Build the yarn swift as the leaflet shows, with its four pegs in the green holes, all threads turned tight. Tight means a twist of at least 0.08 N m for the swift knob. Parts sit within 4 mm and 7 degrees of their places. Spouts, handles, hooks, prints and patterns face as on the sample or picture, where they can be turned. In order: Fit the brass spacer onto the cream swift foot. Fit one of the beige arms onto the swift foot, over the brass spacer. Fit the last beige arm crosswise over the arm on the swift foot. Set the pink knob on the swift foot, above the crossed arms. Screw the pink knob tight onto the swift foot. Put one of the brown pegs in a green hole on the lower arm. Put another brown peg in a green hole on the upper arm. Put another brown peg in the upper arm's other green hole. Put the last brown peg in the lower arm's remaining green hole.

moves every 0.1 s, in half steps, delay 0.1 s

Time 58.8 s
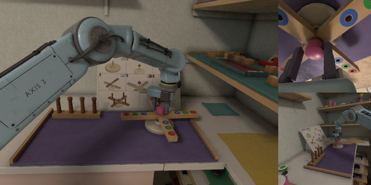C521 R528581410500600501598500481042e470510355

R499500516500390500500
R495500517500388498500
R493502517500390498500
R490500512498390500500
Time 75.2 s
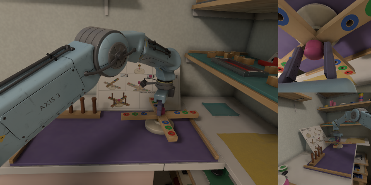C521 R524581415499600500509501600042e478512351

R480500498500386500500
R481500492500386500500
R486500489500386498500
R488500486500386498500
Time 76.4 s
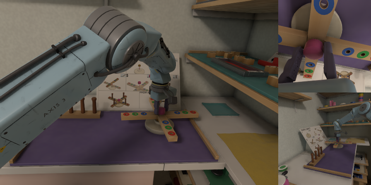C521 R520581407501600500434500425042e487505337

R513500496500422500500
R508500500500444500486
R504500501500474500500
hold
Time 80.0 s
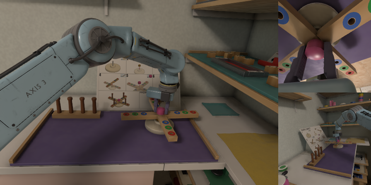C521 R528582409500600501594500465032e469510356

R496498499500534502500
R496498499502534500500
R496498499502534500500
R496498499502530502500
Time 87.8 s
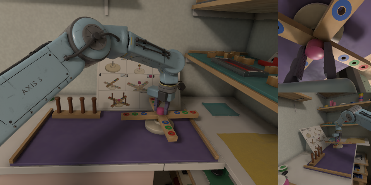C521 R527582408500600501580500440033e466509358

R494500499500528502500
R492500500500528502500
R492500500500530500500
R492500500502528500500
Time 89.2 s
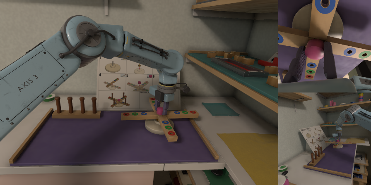C521 R526582407501600501558500419042e463509359

R500500502
hold
R502500502500488500500
R504500503500472500500
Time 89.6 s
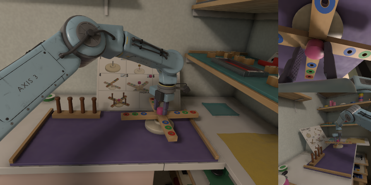C521 R527582407501600500561500421042e463509359

R505500505502456500500
R505500507500444500500
R504500509500446500500
R500500510500456500487
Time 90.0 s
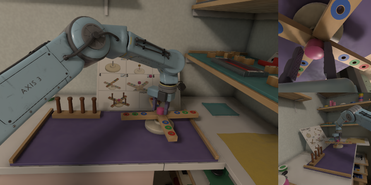C521 R528582408500600501586500448042e467510357

R497500506500474500500
hold
hold
hold
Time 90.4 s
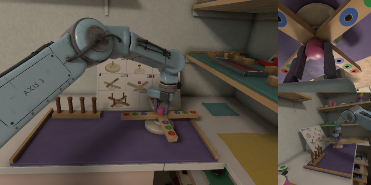C521 R528582409500600501591500459033e467510357

R496500501500510502494
R496500499500522502500
R494500499502528500500
R494500499502530500500
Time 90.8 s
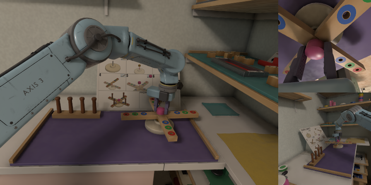C521 R528582408500600501585500448033e466510357

R494500499500532502500
R494500499500530502500
R494500501502520500500
hold
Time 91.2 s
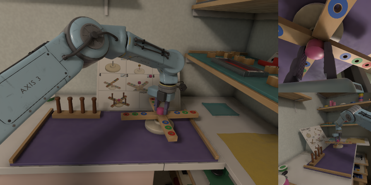C521 R527582408501600501574500433033e465509358

hold
R500500500500500500500
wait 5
R500500500
hold
hold
R500500500500500500510
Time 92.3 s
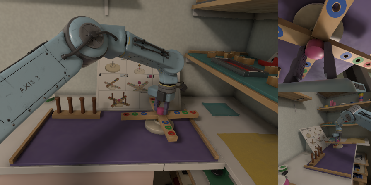C521 R527582408501600501574500432033e465509358

R500500500500500500509
hold
hold
R502500502500490502500
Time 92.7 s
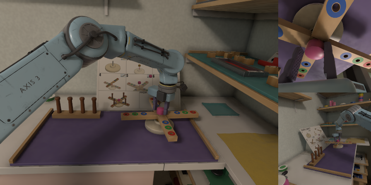C521 R527582408501600501574500432042e465509358

R503500505500468502500
R505500507500440500500
R506502511500412500500
R505500517500396500500
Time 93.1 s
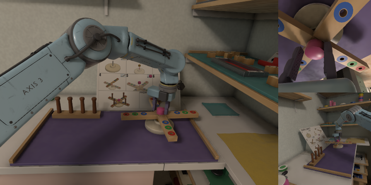C521 R528581409500600501592500460042e468511357

R503500517500392500500
R497498518500392498500
R495500515500392498500
R491500515500392500500
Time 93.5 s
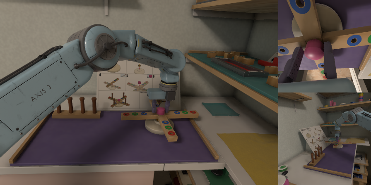C521 R528581413500600500592500539042e473513355

R490500512500392500500
R488500508500402500500
R487500504500418500500
R490500498500446500486
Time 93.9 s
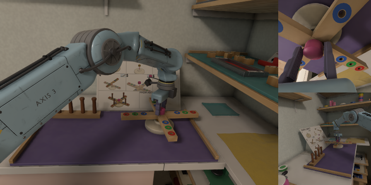C521 R525582415499600500539501592042e474513354

R494500499500476498500
hold
hold
R500500502
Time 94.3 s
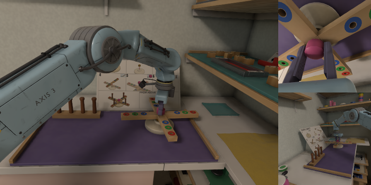C521 R525582415499600500522500598033e474511354

R500500502500500500494
R502500502500510500500
R504500501500530500500
R506500501500546502500
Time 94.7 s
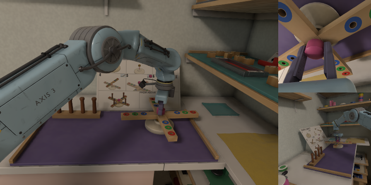C521 R525582415499600500527500596033e474512354

R506500499500550502500
R506500499500550500500
R507500497500552500500
R505500497500552500500
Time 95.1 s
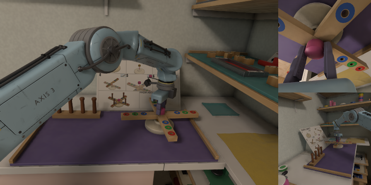C521 R526582414499600500556501583033e473512354

R505500497500552500500
R505500497500552502500e500502500
R505500497500552502500
R503500496500546500500
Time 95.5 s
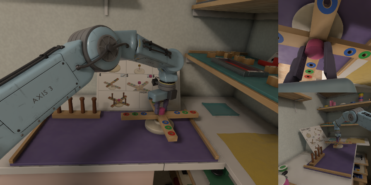C521 R527582413499600500585501553033e473512355

R500500502500482500500
R498500502500464500500
hold
hold
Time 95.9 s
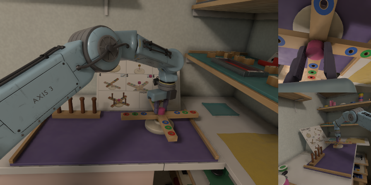C521 R527582413499600501583501556033e473512355

hold
R503500496500512500500
R505500495500524500500
R505500493500528500500
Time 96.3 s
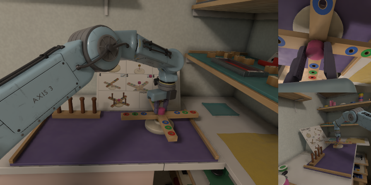C521 R527582413499600501587501549033e472512355

R505500495500528500500
R503500494498518500500
hold
hold
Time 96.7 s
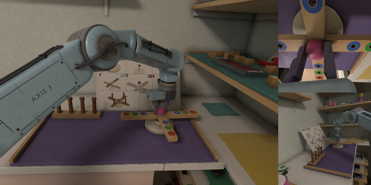C521 R527582413499600500593501538033e472512355

R502500498500502500514
hold
hold
hold
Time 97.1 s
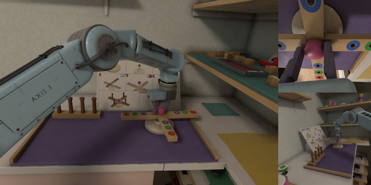C521 R528582412499600501593501537047e472512355

R500498500
R502484500
R506470501
R502462502
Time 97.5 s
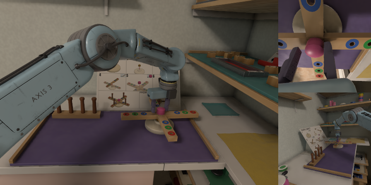C521 R528579412499600500593501537047e472512355

R492460500502500500500
R467462504506502501500
R442470505511504504500
R419476509519508508500
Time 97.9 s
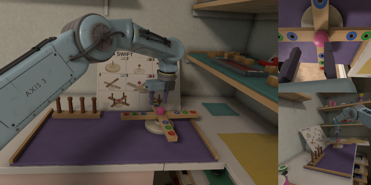C521 R522571413498600505594500535047e467503353

R407480509525510509482
R398484511527510509500
R396488513527510509500
R398490513529510508500
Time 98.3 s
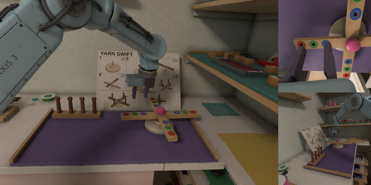C521 R500567416493597525596500528029e455487345

R400492512529510508500
R400496512527510507500
R400498514527510507500
R399502516529510506500e485468463
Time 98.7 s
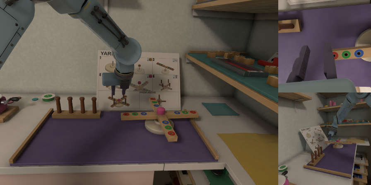C521 R478566418491589545598500520029e446476337

R403506516529510506500
R420514513522508504500
R437520513514506503500
R461524511
